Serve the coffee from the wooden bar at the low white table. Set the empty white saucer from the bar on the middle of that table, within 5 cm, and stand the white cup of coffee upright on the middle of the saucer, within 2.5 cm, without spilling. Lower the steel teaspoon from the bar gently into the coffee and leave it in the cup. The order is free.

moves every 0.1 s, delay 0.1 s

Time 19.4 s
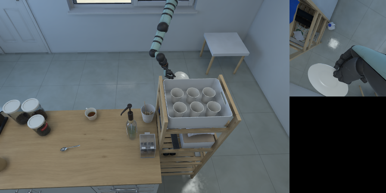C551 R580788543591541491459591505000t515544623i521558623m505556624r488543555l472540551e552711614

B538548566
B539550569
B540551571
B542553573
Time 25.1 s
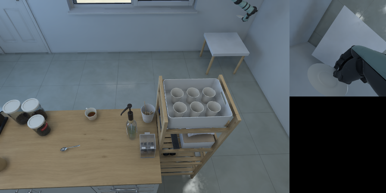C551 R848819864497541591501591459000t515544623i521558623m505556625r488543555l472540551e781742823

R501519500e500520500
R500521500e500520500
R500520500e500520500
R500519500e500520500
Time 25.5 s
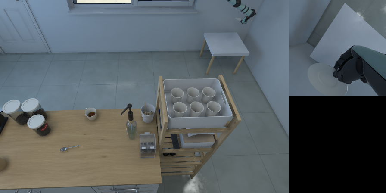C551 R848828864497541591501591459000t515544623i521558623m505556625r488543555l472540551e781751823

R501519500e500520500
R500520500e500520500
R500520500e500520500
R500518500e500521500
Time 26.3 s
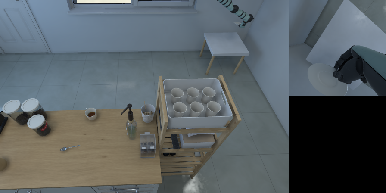C551 R848843864497541591501591459000t515544623i521558623m505556625r488543555l472540551e781767823

hold
hold
R494508498499501500500
R488517495498503500500
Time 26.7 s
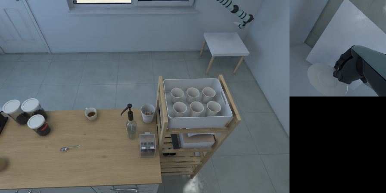C551 R848843864498541591501591459000t515544623i521558623m505556625r488543555l472540551e780768823

R480527491498505501500
R477533488497506501500
R474538487496507500500
R472540487496507500500
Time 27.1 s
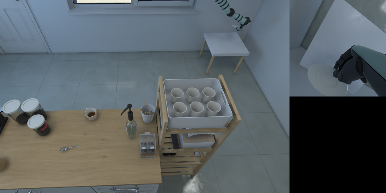C551 R841854860503545589497589455000t515544623i521558623m505556625r488543555l472540551e771779823

R472540487496508501500
R474538487496508501500
R474539487495507500500
R473540487495507500500
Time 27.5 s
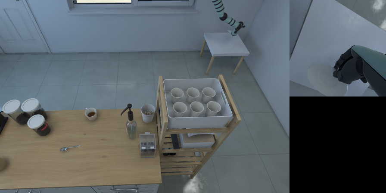C551 R828874853513551585490586449000t515544623i521558623m505556625r488543555l472540551e750796826

R473539488496508500500
R475538488495507500500
R480537491492506502500m500490495
R487535495489504503500
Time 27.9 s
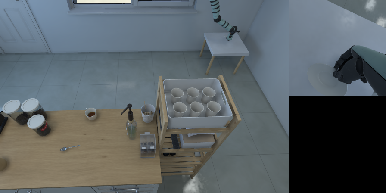C551 R816891848521558579484581444000t515544623i521558623m505556625r488543555l472540551e737803830

R496530499487502503500
R500525500486501504500
R501520501487501503500
R501516502490500502500
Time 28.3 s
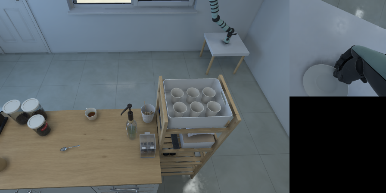C551 R814905846520573566478569431000t515545623i521558623m505556625r488543555l472540551e739802836

R500514502492500502500t504523489
R502509501494500502500
R501505502496500501500t504521489i499488495m500487493
hold
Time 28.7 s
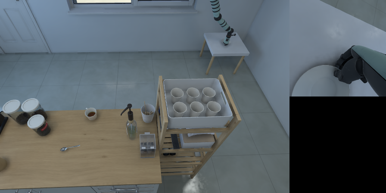C551 R814910846518579558477561424000t515546622i522559624m505558626r488543555l472540551e745800839

hold
hold
Rt503516493i499490496m500489495
R500500500t501505498i500497499m500496498
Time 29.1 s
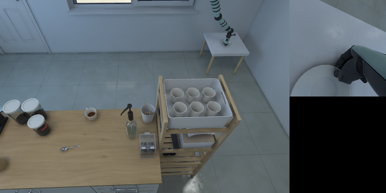C551 R814910847518580558477560424000t515546622i522559624m505558626r488543555l472540551e745800839

Rt500499500i500501500m500501500
hold
Rt500499500
Ri500501500m500501500
Rt500497500i500503500m500503500
Rt500489501i501508500m500507499r500499503l500499502
Rt500484501i501509501m500508499r500497506l500499504
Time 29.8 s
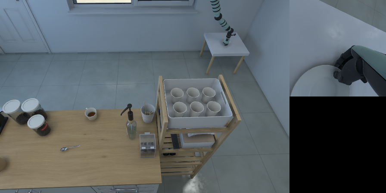C551 R814910847518580557477560424007t515541623i522564624m505561625r488543556l472540551e745800839

Rt500487501i501506501r500498507l500499505
Rt500493501m500507500r500498506l500499505
Ri500504501m500506501r500499505l500499504
Ri500505501l500499504
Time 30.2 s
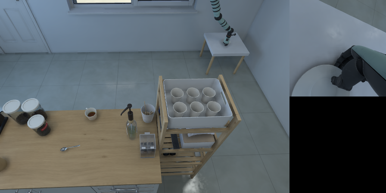C551 R814910847518580557477560423023t514528624i522568625m505564623r489540564l473538557e745800839

Rm500506502r500500502
R498501497i501506501m500506502
R497501491
R495499484500500501500i501506501m500505502
